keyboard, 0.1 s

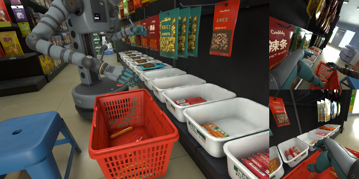R -29 215 655, 66 68 32, 61 -23 -76, 60, tips 15 9 124, 21 84 126, 4 84 125, -12 85 122, -27 87 109. L 9 21 1030, -36 42 -83, -83 27 49, 96, tips 15 12 123, 21 -106 124, 4 -106 125, -13 -107 122, -28 -104 102. Camera 591, -3 38 92, 100 9 0

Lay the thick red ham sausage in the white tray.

R> s10 k1 q3 j2
